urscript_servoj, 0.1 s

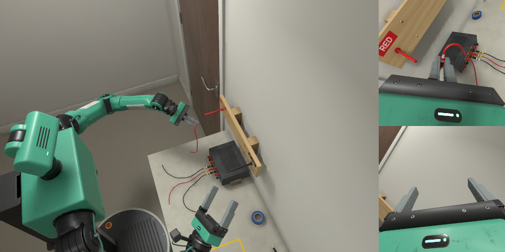R joints 10 75 11 127 -12 -2 -125, 544 -347 637, 74 51 43, 14 -75 65, 110. L joints 35 46 -34 114 -120 51 -40, 643 176 288, 63 -60 -50, -76 -33 -56, 9. Torso joints 748. Base. Camera 415 -620 1409, 14 57 -81, 93 -36 -10
servoj([0.1695, 1.3047, 0.1842, 2.2181, -0.2115, -0.0387, -2.1808]) # right
rq_move(0) # right
servoj([0.6137, 0.8049, -0.5870, 1.9926, -2.0894, 0.8978, -0.6952]) # left
rq_move(235) # left
set_torso([0.748])
set_base([0.000, 0.000, 0.0000])

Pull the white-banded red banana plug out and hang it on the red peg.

servoj([0.1928, 1.1789, 0.1222, 2.1663, -0.3490, 0.1219, -2.2955]) # right
servoj([0.6790, 0.7889, -0.5317, 2.0140, -2.1361, 1.0634, -0.4036]) # left
rq_move(255) # left
set_base([0.000, 0.000, 0.0002])
